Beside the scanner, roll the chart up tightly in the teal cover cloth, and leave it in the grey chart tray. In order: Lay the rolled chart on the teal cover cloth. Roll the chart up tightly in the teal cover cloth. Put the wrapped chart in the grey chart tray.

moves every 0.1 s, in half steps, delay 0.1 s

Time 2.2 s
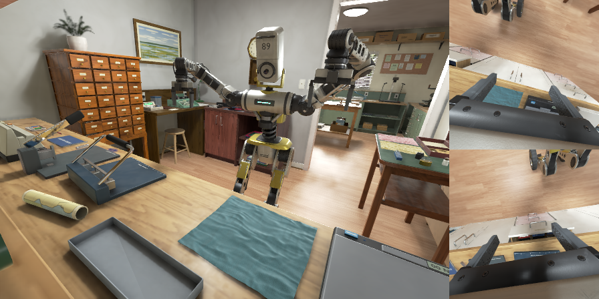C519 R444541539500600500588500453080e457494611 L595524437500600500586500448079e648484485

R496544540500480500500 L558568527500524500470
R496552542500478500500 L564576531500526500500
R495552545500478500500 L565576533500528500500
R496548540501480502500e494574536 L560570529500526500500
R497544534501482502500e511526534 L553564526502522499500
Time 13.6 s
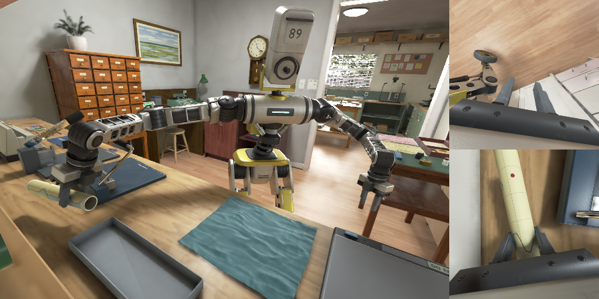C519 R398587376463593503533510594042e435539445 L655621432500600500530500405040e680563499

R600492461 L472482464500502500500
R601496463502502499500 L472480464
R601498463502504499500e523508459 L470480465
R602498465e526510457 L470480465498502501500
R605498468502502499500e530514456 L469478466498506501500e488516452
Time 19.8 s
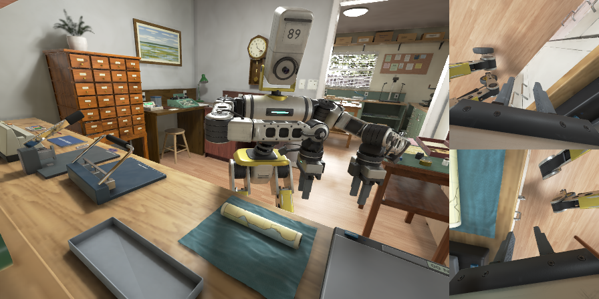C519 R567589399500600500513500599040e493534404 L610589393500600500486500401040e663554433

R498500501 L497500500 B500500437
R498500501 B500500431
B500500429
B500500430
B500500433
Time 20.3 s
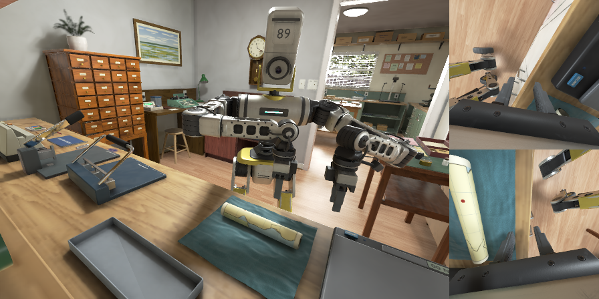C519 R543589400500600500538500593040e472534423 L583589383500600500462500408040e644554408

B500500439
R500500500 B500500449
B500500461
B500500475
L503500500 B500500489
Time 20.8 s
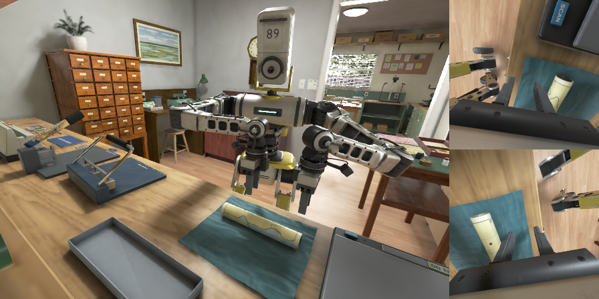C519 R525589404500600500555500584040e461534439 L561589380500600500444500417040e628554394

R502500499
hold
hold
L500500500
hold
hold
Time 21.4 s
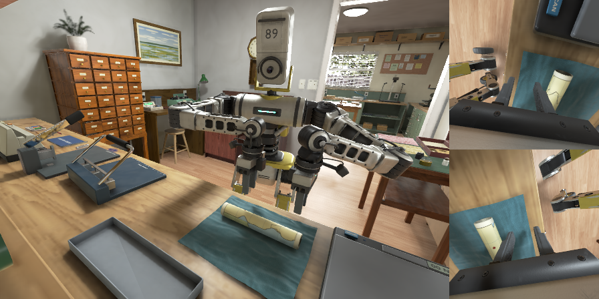C519 R525589404500600500556500583040e461534439 L560589380500600500444500417040e628554394

R498522501 L498522501e506498501
R498544504 L498544504e510498503
R498556504 L496554505e506508505
R498556504 L496556505
R498548504 L498548504
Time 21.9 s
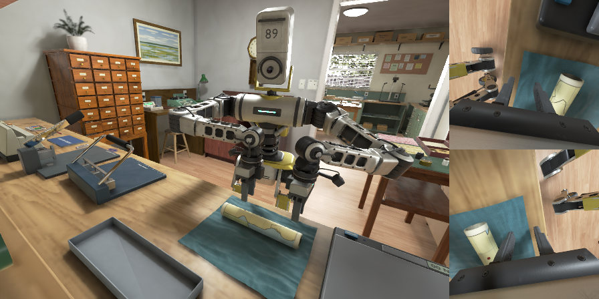C519 R524600405500600500556500583040e461540440 L559600381500600500444500417040e629556395

R500532500 L500534500
R500516500 L500518500
R500508500
hold
hold
R499506498502500499490 L499508498502500499490
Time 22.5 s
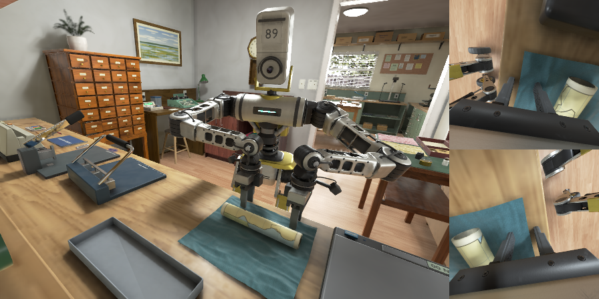C519 R524604405500600499556501583040e461542440 L559604381499600499444499417040e630558396

R497506495502500499480 L499508496502500499480
R497506495 L498508494
R497506495503502500490 L499508496503500498490
R495506493503502500490 L498508494502500499490
R495506493502500499495 L497508495502500499495
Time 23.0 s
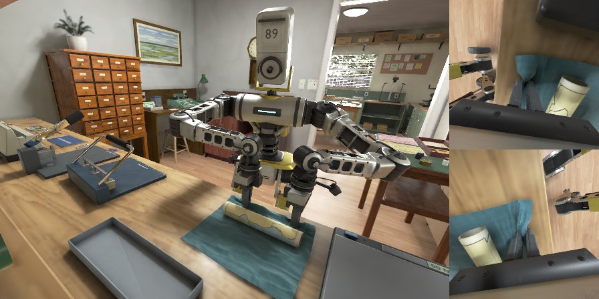C519 R523604404500600500556500583010e461542440 L558604380499600500444499417009e629558395

R495506493500500500495 L495508493502500499495
R495506496 L497508495
R494506495 L498508494
R494506495 L498508494
R495504493 L498506494
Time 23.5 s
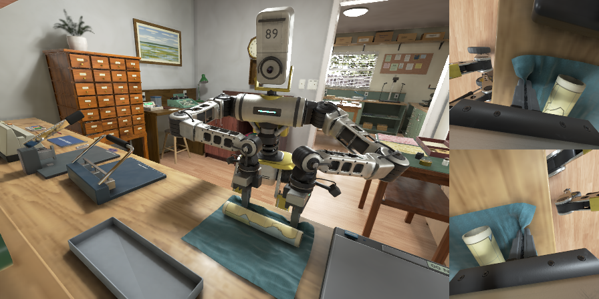C519 R523604403500600499556501583003e461542440 L557604379500600500444500417002e627558395

R495502493 L498504494
R497496495 L498498494
R495486496 L498488494
R493472493 L495474493
R494466492 L494466492
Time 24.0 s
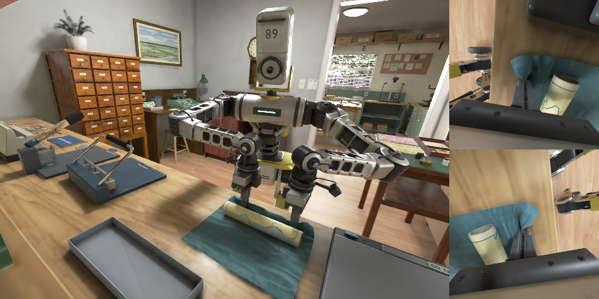C519 R521601401500600500556500583003e461540440 L557601377500600500444500417002e626557394

R498478494 L497478495
hold
R500500500 L500500500
hold
R499498498 L499498498
R494484492 L493484490
R487470482 L487470482
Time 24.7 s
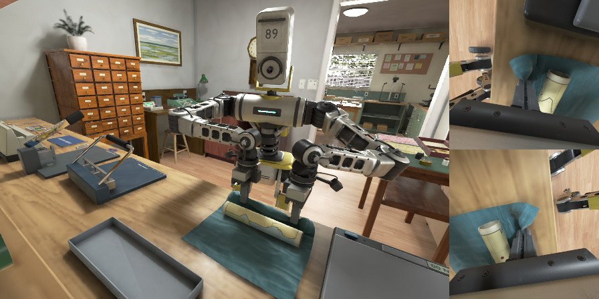C519 R521597400500600500556500583003e461538440 L556598376500600500444500417002e625555393

R479468471 L480468472
R473474462 L473474462
R469484453 L469482453
R466492448e507490495 L466492448
R465500447e511492492 L465500447
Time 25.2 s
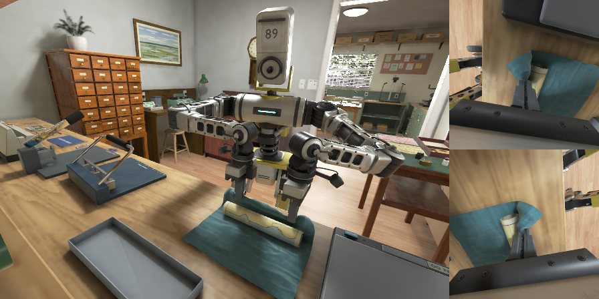C519 R514591390500600500556500583003e461535439 L549591366500600501444500417002e614551389

R466504448e511498495 L466504448
R469506456e513500491 L472506456
R477506467500500500537 L477504467498500501538e468496496
R487502482 L489504481e483492497
Le497492500
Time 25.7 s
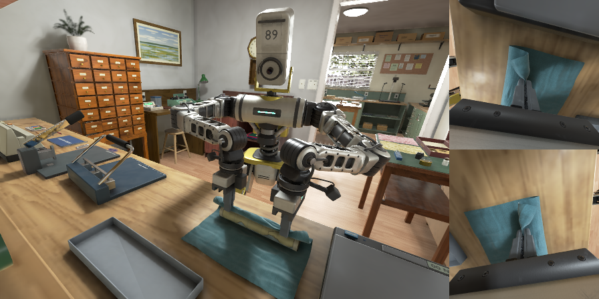C519 R506591379500600500556500583030e464534437 L541591355500600501443500418024e604548388

hold
R502498499500500500516 L501498502500500500515
R502488503498500501500 L502488503498500501500
R504478509495500503500 L505478507495500503500
R508484521489500508500 L518482515487500506500
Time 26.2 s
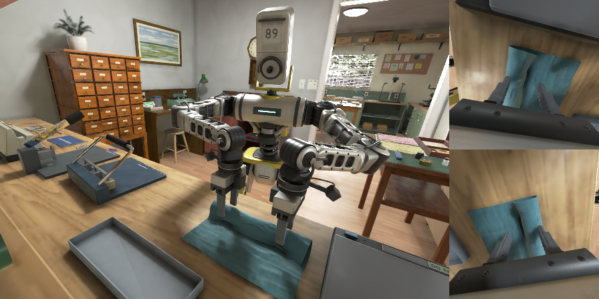C519 R506590379499600499556501583056e463533438 L541590355499600499443499418055e606548388

R510494532482500513500 L526494523483500510500
R510500532482500513500 L525502522484498512500
R507502524486500508500 L519504516488500511500
R505504514 L511502509493500505500
L503500505498500501500
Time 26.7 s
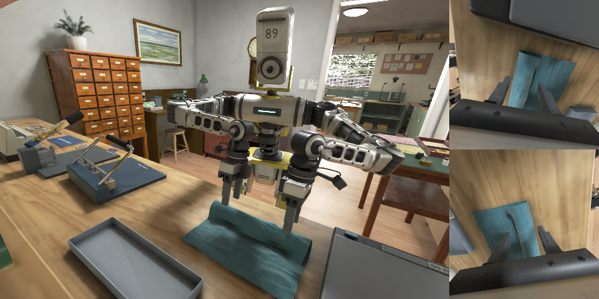C519 R509589386491598485555517581056e459531441 L547589360490599486445483419055e619551390

L500500500
hold
hold
hold
R497510495511500492500 L497512495511500492500
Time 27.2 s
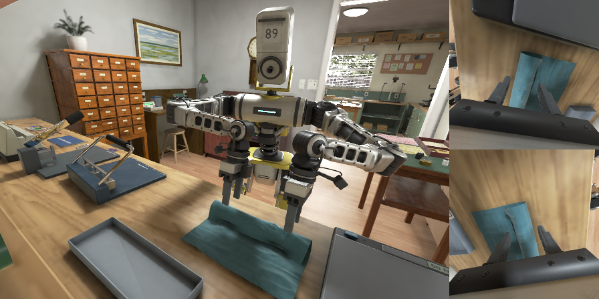C519 R509589386491599486555517582056e459531441 L547589360490599486445483419055e620551390

R493522490522500487500 L493524490521500485500
R491534487526500484500 L489532488525500483500
R493538490521500485500 L494536492521500485500
R498538497513500491500 L498538497513500491500
R500534500 L500536500
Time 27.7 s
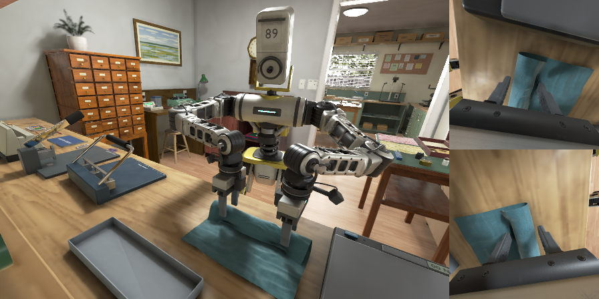C519 R507597384503600505556495583056e462538439 L546597358503600504444505418055e607551389

R501522502 L500522500
hold
hold
R499498498498500501497 L500498500500500500497
hold
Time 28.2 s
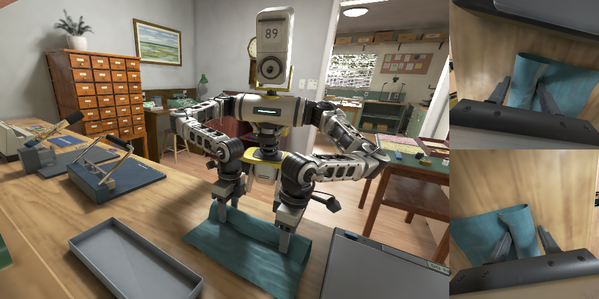C519 R507600384503600504556495583053e462539439 L546600358503600505444506418052e607553389

R500500500500500500497 L500500500500500500497
L500500500
R500500500500500500497 L500500500500500500497
hold
R500500500500500500497 L500500500500500500497
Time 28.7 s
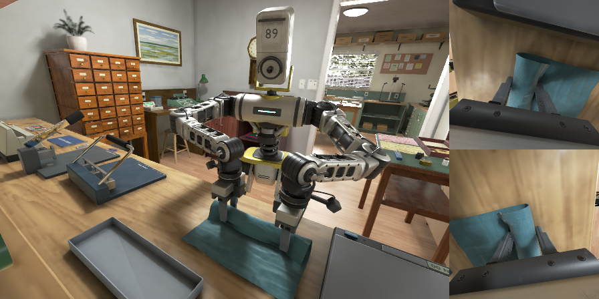C519 R507600384503600504556495583047e462539439 L546600358503600505444506418046e607553389

hold
R500500500500500500497 L500500500498500501497
hold
R501498502502500499500 L501498502502500499500
R508488511507500495500 L508488511507500495500
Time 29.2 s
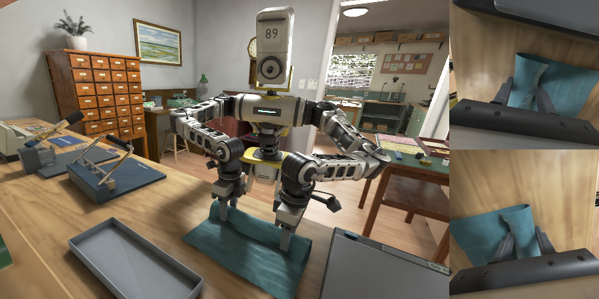C519 R507600384503600504556495583044e462539439 L546600358503600504444505418044e608553389

R517480525511500492500 L516478523511500492500
R525482536518500487500 L524482534519500489500e504482495
R527490542525500483500 L530492542526500484500e503476493
R529496545528500480500 L531496544526500482500e498480494
R529498545527500483500 L529496545526500482500e497484495
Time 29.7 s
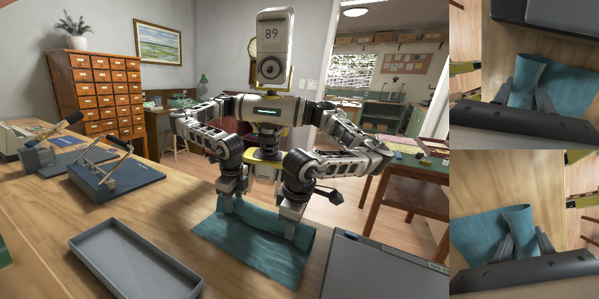C519 R514596394516596523554472579044e462541439 L552596368515596523446527421044e608548388

R529496545527500483500 L529496545528500480500e499486498
R530496542526500482500 L530496542526500482500e498486497
R525496539525500483500 L527496538523500484500e498486497
R520498532521500488500 L522498531520500486500e498484497
R509502513513500494500 L509502513511500492500e493488497
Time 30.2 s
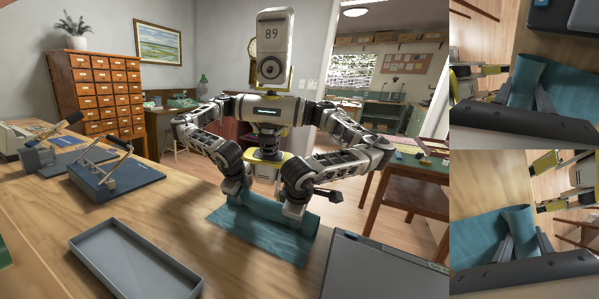C519 R521595404529586542548449571044e463546440 L559595378529586542451551429044e608545387

R498508497 L498508497e489494498
R493510490 L493510490e486492498
R493512490 L493512490e487494499
R493512490 L493512490e487496499
R494512492 L493512490e487496499
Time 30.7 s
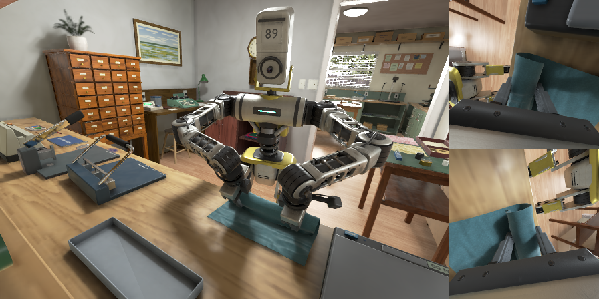C519 R520598403531584545547445569044e465547439 L559598377531584545453554431044e605543386

R497508495 Le496496501
hold
hold
hold
hold
R501498502500500500509 L501500502500500500509
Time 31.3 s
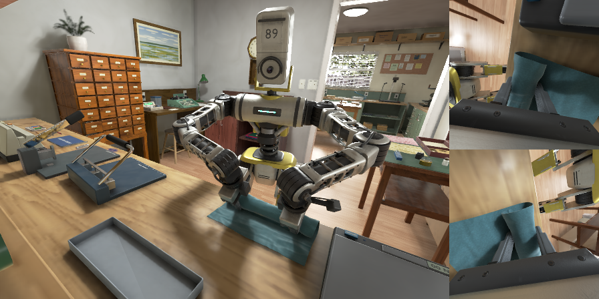C519 R520599402531584545547445569044e465548439 L558599376531584545452554431044e603542386

R501494502498500501500 L501496502e504486499
R497486495495500503500 L497486495495498503500e505474497
R492474489490500507500 L492474489490500507500e507462495
R495470486481500511500 L490470490482500513500e522456497
R500474490473500517500 L489474495475500517500e539462500
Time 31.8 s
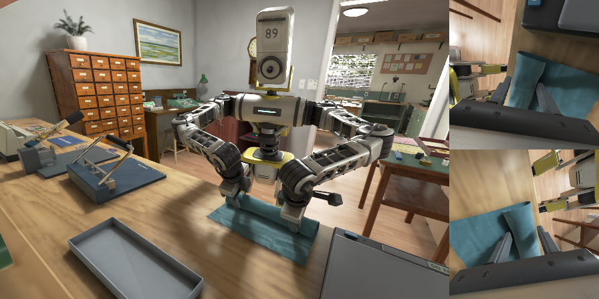C519 R519594400526589538550454573053e464544439 L557594375526589538450546427053e606535386

R505478494471500521500 L492478503471500521500
R509484499469500522461 L497484510467500523461
R516490508466500521500 L503490518466500521500
R523494518468500520500 L508494526468500520500
R522498521474500518500e500474497 L510496527474500518500
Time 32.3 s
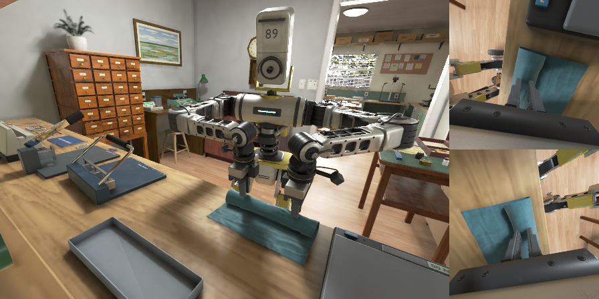C519 R522590402507599509556489582014e461537440 L557590378507599509444511418014e623530388

R519500521480500514500 L510500525482500515500e548494515
R511500512490500507500 L506500515490500507500e526492509
L502500506497500502500e507496503
Le500504500
hold
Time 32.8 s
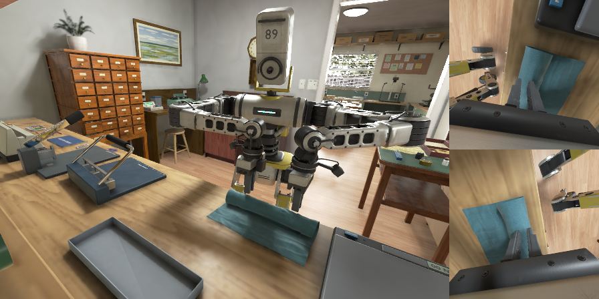C519 R525590404500600500556500583014e461533439 L558590382500600500444500417014e630529390

hold
R502514503 L502512503
R502524503 L502524503
R492518486 L491520487
R477506465 L476506466
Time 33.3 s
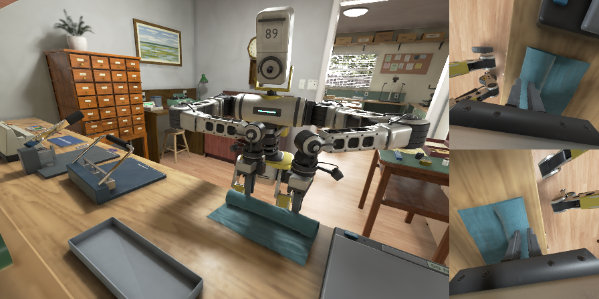C519 R525593404500600500556500583014e462535439 L558593381499600500444499417014e629530390

R464506449 L467506450
R460506443 L462508443
R463508448 L466508448
R470506458 L473506458
R484496477 L485500476
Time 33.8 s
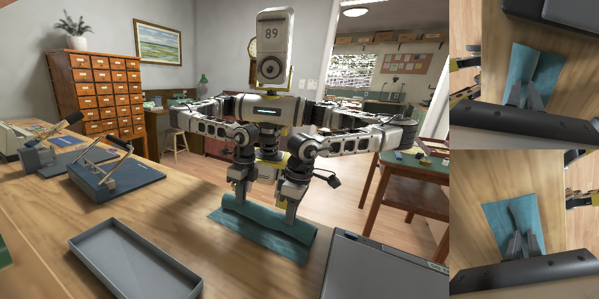C519 R515593391500600500556500583014e462535439 L549593368500600500444500417014e618531387

R500484500 L501486502
R522484531498500501500 L520484532e526486506
R535494553 L535494553e544490510
R526512540 L528512539e533502509
R507522510 L508524511e508510501
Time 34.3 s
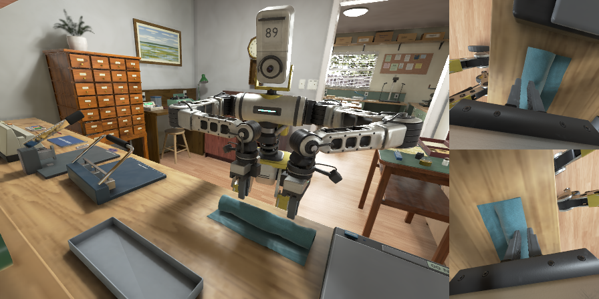C519 R520592398500600500556500583014e461534439 L554592375500600500444499417014e624530388

R489516481 L487518482e485506496
R476506463 L475504464
R467502450 L467500450
R461502444 L462504443
R466506448 L465506447
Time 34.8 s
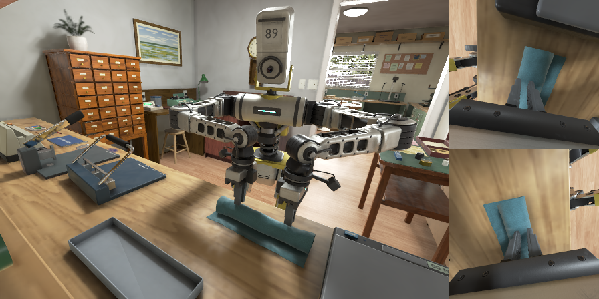C519 R514593388500600500556500583014e462535438 L547593365499600500444499417014e616531387

R473506458 L473508458
R487494478 L488496479
R500482500 L503484500
R522482531e492484503 L522484531
R535494553 L535494553
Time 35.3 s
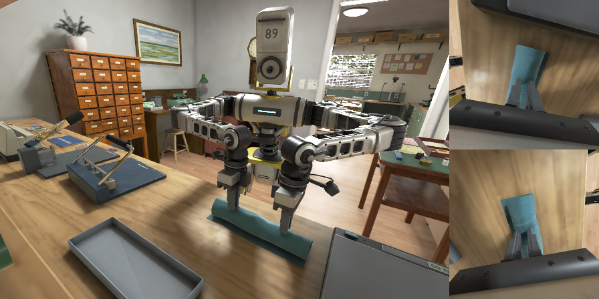C519 R512591385500600500556500583014e463534438 L545591363500600500444500417014e613531386

R526512540 L528510539e533496506
R508522511 L508520511
R488516484 L488518484
R476506463 L475508464
R467500450 L465500451
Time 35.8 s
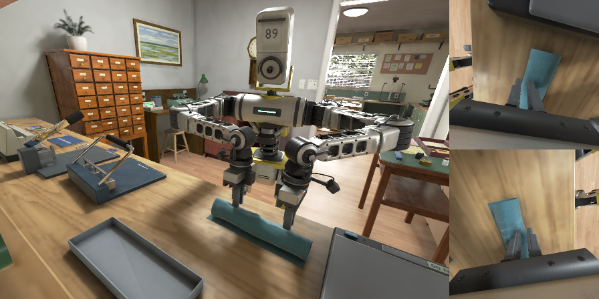C519 R513593386500600500556500583014e463535438 L546594364500600500444500417014e614531386

R462502443 L461500444
R465506447 L465506447
R471506459 L473506458
R485494479 L487496478
R500486500 L502486499
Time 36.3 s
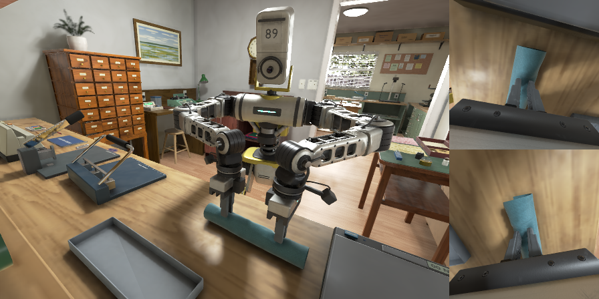C519 R505593375500600500556500583014e466535436 L538592353500600500444500417014e603532386

R522484531 L522486531
R535494553e478492511 L535494553e559488500
R526510540 L528510539
R508520511 L509520513
R488518484 L488518484
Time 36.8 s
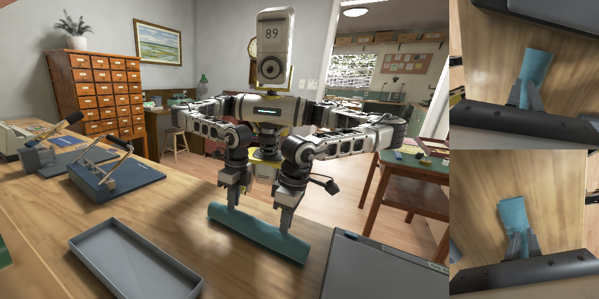C519 R510592383500600500556500583014e463534438 L544592360500600500444499417014e611530386

R476506463 L475508464
R469506453 L468508454
R467504450 L467504450
R469506453 L471506455
R475506461 L475508461
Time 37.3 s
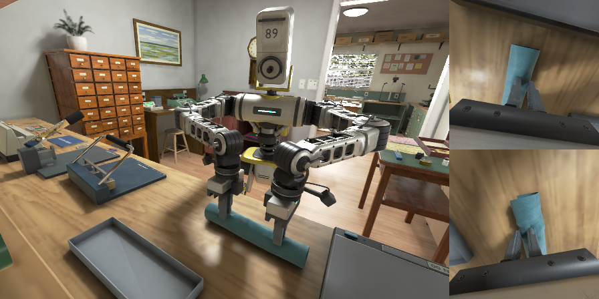C519 R502592372500600500556500583014e469535435 L536592349500600500444500417014e598532386

R483508473 L482510471
R489502481 L490506483
R496488491 L496492491
R499474496 L499478496
R499478498 L499478498
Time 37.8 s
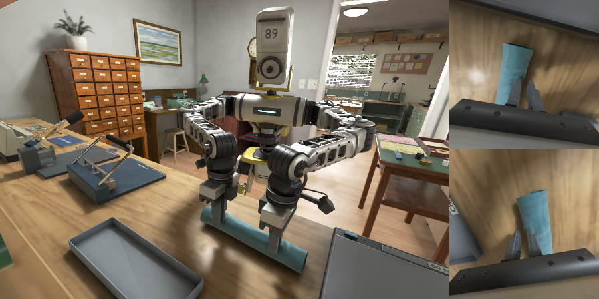C519 R500591367500600500556500583014e472534434 L533591345500600500444500417014e592532387

hold
R500500500
hold
hold
hold
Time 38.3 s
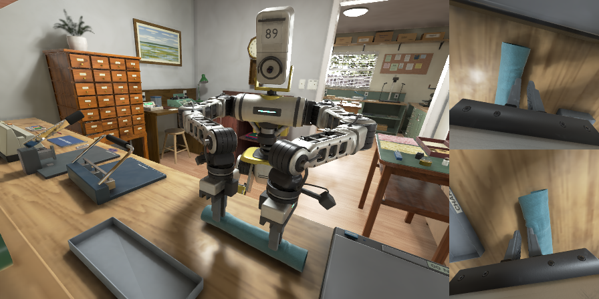C519 R500589367500600500556500583014e472534434 L533589345500600500444500417014e592531387

hold
hold
R486494512497506502540 L505494504500500500540
R471488528492512506540 L509486506500500500540
R456482541490520510540e430480537 L513478508500500500540e518480497
